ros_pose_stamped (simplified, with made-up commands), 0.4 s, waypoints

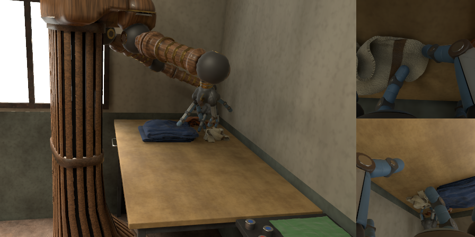R 448 -270 1059, 18 18 -97, -1 98 18, 60, tips 0 -40 179, 145 0 158, 0 40 179, -146 0 157. L 855 279 820, 2 -4 -100, -51 86 -4, 39, tips 0 28 178, 146 0 158, 0 -30 179, -146 0 158. Base. Camera -443 -1581 1484, 47 84 -26, 88 -47 7
right_pose: {position: {x: 0.4479, y: -0.2701, z: 1.0591}, orientation: {x: 0.004, y: 0.991, z: 0.093, w: 0.093}}
right_gripper: {position: 0.0599}
right_thumb: {thumb_x: 0.0000, thumb_y: -0.0398, thumb_z: 0.1788}
right_index: {index_x: 0.1453, index_y: 0.0000, index_z: 0.1583}
right_middle: {middle_x: -0.0004, middle_y: 0.0396, middle_z: 0.1789}
right_ring: {ring_x: -0.1456, ring_y: 0.0000, ring_z: 0.1572}
left_pose: {position: {x: 0.8546, y: 0.2794, z: 0.8196}, orientation: {x: -0.264, y: 0.964, z: -0.020, w: 0.007}}
left_gripper: {position: 0.0386}
left_thumb: {thumb_x: 0.0000, thumb_y: 0.0280, thumb_z: 0.1783}
left_index: {index_x: 0.1458, index_y: -0.0002, index_z: 0.1576}
left_middle: {middle_x: 0.0002, middle_y: -0.0302, middle_z: 0.1788}
left_ring: {ring_x: -0.1456, ring_y: 0.0000, ring_z: 0.1579}
base: {forward: 0.0000, left: 0.0000, turn_left: 0.000}

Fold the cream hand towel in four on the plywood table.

right_gripper: {position: 0.0606}
right_thumb: {thumb_x: 0.0000, thumb_y: -0.0404, thumb_z: 0.1794}
right_index: {index_x: 0.1467, index_y: 0.0000, index_z: 0.1576}
right_middle: {middle_x: -0.0004, middle_y: 0.0400, middle_z: 0.1790}
right_ring: {ring_x: -0.1464, ring_y: 0.0000, ring_z: 0.1570}
left_pose: {position: {x: 0.8543, y: 0.2785, z: 0.8175}, orientation: {x: -0.264, y: 0.964, z: -0.022, w: 0.007}}
left_gripper: {position: 0.0258}
left_thumb: {thumb_x: 0.0000, thumb_y: 0.0225, thumb_z: 0.1793}
left_index: {index_x: 0.1455, index_y: -0.0002, index_z: 0.1579}
left_middle: {middle_x: 0.0002, middle_y: -0.0224, middle_z: 0.1788}
left_ring: {ring_x: -0.1463, ring_y: 0.0000, ring_z: 0.1579}
base: {forward: 0.0002, left: 0.0000, turn_left: 0.000}
